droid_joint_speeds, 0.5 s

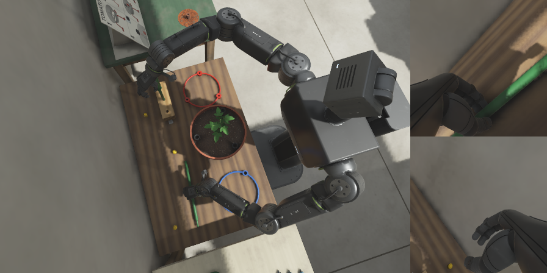R joints 81 63 -70 88 80 -65 9, 598 -347 392, 0 0 -100, 96 27 0, 26, tips 13 20 104, 20 59 105, 5 58 105, -8 34 56, -18 33 50. L joints 44 17 -77 64 15 -47 62, 573 69 18, 0 2 -100, -100 9 0, 13, tips 13 -24 105, 20 -49 105, 5 -50 106, -9 -34 55, -18 -33 50. Torso joints 688. Base. Camera 495 106 1267, -6 -23 -97, -96 29 -1

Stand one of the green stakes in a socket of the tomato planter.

[0.00, 0.00, 0.00, 0.00, 0.00, 0.00, 0.00, 0.68, 0.000, 0.000, 0.000, 0.000, 0.000, 0.000, 0.000, 0.000, 0.000, 0.000, 0.000, 0.000, 0.000, 0.000, 0.000, 0.18, 0.17, -0.06, 0.50, 0.07, -0.40, -0.12, 1.00, 0.002, -0.040, -0.012, -0.003, 0.010, -0.006, -0.002, 0.020, -0.008, 0.000, 0.000, -0.007, -0.001, 0.000, -0.004, 0.000, 0.000, 0.000, 0.000]
